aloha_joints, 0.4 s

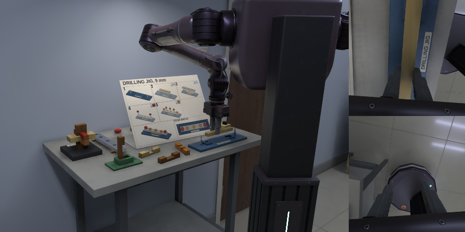R joints 110 69 -124 130 -74 -4 8, 344 -270 1002, 0 0 -100, -63 -78 0, 47. L joints 83 39 -113 121 -69 -19 115, 324 132 910, 0 0 -100, -82 -58 0, 19. Torso joints 834. Base. Camera -970 386 1322, 96 -6 -26, -5 -100 2
[1.441, 0.683, -1.972, 2.115, -1.200, -0.334, 2.005, 0.17, 1.921, 1.204, -2.159, 2.276, -1.288, -0.078, 0.133, 0.43, 0.834, 0.000, 0.000, 0.000]

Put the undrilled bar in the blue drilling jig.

[1.380, 0.674, -2.002, 2.064, -1.140, -0.389, 1.954, 0.00, 1.920, 1.204, -2.159, 2.276, -1.288, -0.078, 0.133, 0.43, 0.834, 0.000, 0.000, 0.000]
